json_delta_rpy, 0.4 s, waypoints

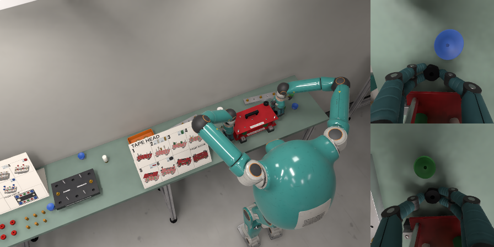R 461 -217 882, 1 1 -100, -100 -1 -1, 26, tips 0 -23 145, 12 20 147, -12 21 147. L 421 148 880, 2 1 -100, 100 0 2, 23, tips 0 21 145, 12 -19 147, -12 -19 147. Base. Camera -490 720 2639, 52 -18 -83, -38 -93 -4

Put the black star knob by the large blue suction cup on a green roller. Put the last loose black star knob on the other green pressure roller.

{"right": {"position": {"x": 0.1, "y": -0.1, "z": 50.6}, "rotation": {"roll": -0.2, "pitch": 0.0, "yaw": 16.0}, "grip": 0.06, "thumb": {"thumb_x": 0.0, "thumb_y": 15.6, "thumb_z": -5.2}, "index": {"index_x": 0.0, "index_y": -10.2, "index_z": -3.7}, "middle": {"middle_x": 0.0, "middle_y": -12.0, "middle_z": -3.8}}, "left": {"position": {"x": -0.2, "y": 0.0, "z": 18.7}, "grip": 0.05, "thumb": {"thumb_x": 0.0, "thumb_y": -18.8, "thumb_z": -8.2}, "index": {"index_x": 0.0, "index_y": 16.6, "index_z": -6.1}, "middle": {"middle_x": 0.0, "middle_y": 16.1, "middle_z": -6.1}}, "base": {"forward": 0.0, "left": 0.2, "turn_left": 0.0}}
